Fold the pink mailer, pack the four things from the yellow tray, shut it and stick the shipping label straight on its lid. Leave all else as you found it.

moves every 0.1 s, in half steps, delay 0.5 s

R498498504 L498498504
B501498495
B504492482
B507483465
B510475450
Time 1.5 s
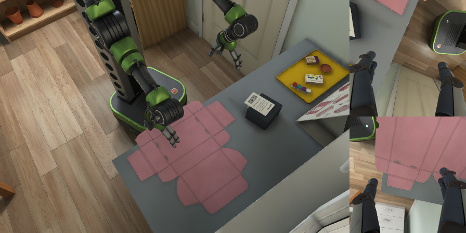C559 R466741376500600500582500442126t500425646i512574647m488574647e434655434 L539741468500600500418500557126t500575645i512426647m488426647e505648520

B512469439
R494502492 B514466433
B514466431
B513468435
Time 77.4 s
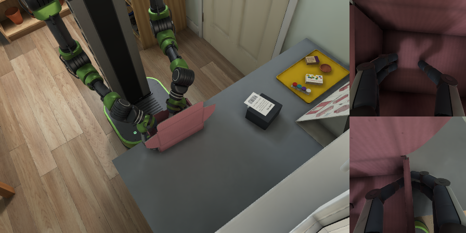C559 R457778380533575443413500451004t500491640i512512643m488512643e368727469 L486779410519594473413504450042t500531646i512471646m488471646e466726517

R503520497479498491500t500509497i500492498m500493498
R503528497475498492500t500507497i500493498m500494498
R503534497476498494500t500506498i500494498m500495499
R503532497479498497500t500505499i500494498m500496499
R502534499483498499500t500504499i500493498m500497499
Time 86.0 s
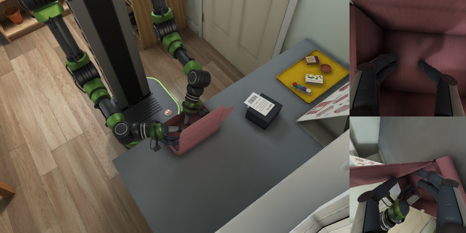C559 R485754377579562503438579494043t500469646i512529646m488529646e384724446 L504779407521595475417504445041t500530646i512471646m488472647e472725508

R418512517498500501500t500468497i500524500m500524500
R398512534498498504500t500467496i500521500m500521500 Lm500486504
R400508552496494514500t500475496i500514500
R418504564492488528500t500485497m500512500
R453492565485486541500t500495499m500505500 L502506506
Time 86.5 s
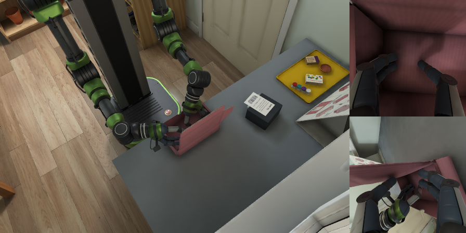C559 R484753377579562503439579494052t500464646i512533646m488533646e384724446 L504779407521595475417504445042t500530646i512471646m488471646e472725508

R490482560477484553500t500508503m500501500 L504474507497500503500
R529474554469482560500t500514504 L510432515497498503500m500486504
R558472551463480562500t500514503 L515388521498498504500
R581480553461476559500 L529368538500496506500m500506498
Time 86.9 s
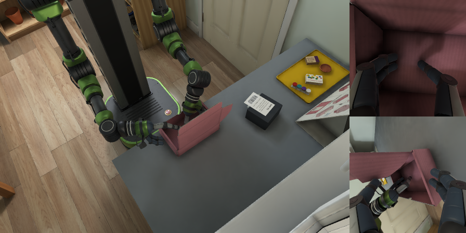C559 R469755382576564503436576492110t500428642i512556647m488555647e377726454 L504779406521595475417504445042t500530646i512471646m488471646e472725508

R597498554458474553500 L552378553503494510500m500511497
R604526546460474546500 L578410568504492517500m500511497
R598558533462474542500 L604444577506488526500
R581590513464476535500 L621470579502484537500
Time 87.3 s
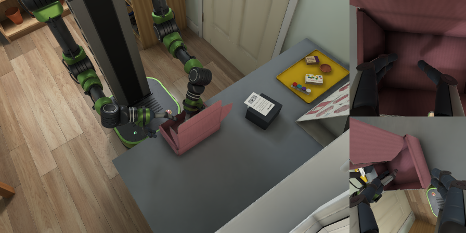C559 R468753391555584500419553476105t500435645i512557647m488557647e375727460 L506774407520595474417503445048t500530646i512471646m488459650e471725509

R563620494471480527500 L631482573496480548500
R541626487479486518500 L636488548491478557500
R519614489488490510500 L638490512486478561500
R506586495 L629488467489484559500
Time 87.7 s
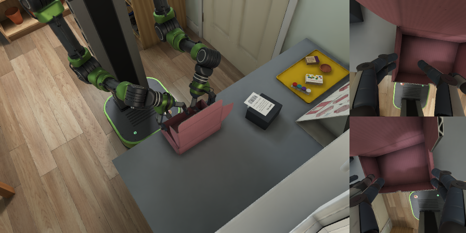C559 R482754399529595485412520456100t500441645i512557647m488557647e384725454 L514755416514596476419498442043t500530646i512471646m488469647e474725509

R499558498 L610486429499494548500
R497536500 L576484407506500539500
L536490402509502532500
L502498415506500526500
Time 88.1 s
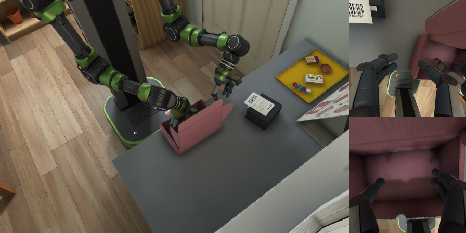C559 R492772398516595473416499446100t500441645i512557647m488557647e394723451 L534753426491596474429475434042t500530646i512471646m488470647e485722507

L477504436500496518500
Rt500500501m500497502 L469504460496496511500
L476504481495496507500
Rm500496502
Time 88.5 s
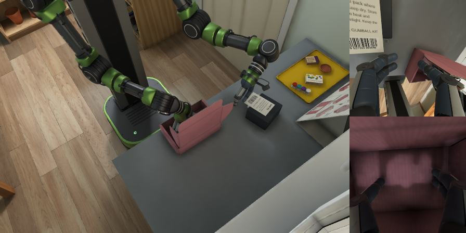C559 R493779398516594471417497444100t500441645i512557647m488559646e396722450 L551750416466590472441456432042t500530646i512471646m488470647e508710495

hold
hold
Rm500495502
hold
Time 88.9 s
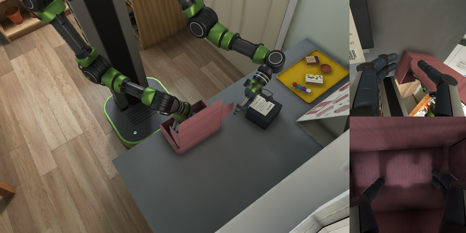C559 R493779398516594471417497444100t500442645i512557647m488559646e396722450 L548750406457586472447451431042t500530646i512471646m488470647e515701486

hold
Rm500494503
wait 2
Rm500494502 L491504518498498504500
Rm500493502 L481506539496496508500
L462508563490490513500
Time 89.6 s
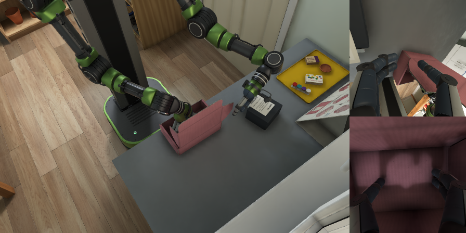C559 R493779398516595472417497444100t500441645i512557647m488559646e396722450 L547751405456585471448449431042t500530646i512471646m488470647e514702486

L441510573484484518500
L416510562479480518500
L398510541475480513500
Rm500492502 L392508502472478507500
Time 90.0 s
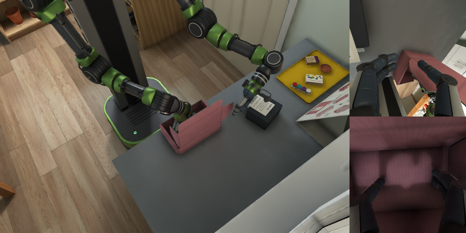C559 R493779398515595471417497444100t500441645i512557647m488559647e396722450 L547751406456584470449449431042t500530646i512471646m488470647e514702487

L394506466470476502500t500502500
Rm500491501 L411506434467476499500
L434508415466476494500t500504500
R494526500 L466508413470480492500t500504500
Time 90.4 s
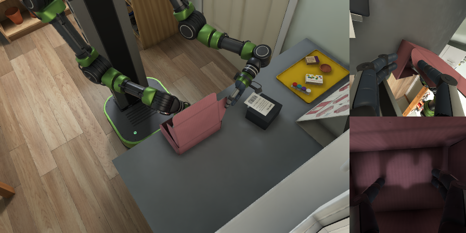C559 R493779398515595471417497444100t500441646i512557647m488559647e396722450 L538752416452577459459439432042t500529646i512471646m488470647e503713498

L492506426477486491500t500504500
Rm500491502 L504504449t500504500
L508502472t500503501
hold
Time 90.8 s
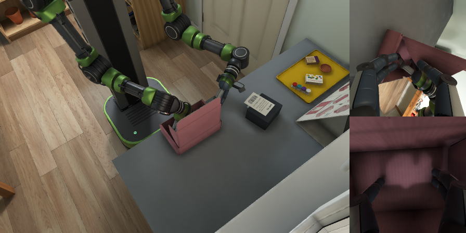C559 R493779398516595471417497444100t500441646i512557647m488559647e396722450 L524753413457570443468429437040t500528645i512471646m488470647e486722508

Rt500502501
hold
Rm500490503
L504500515
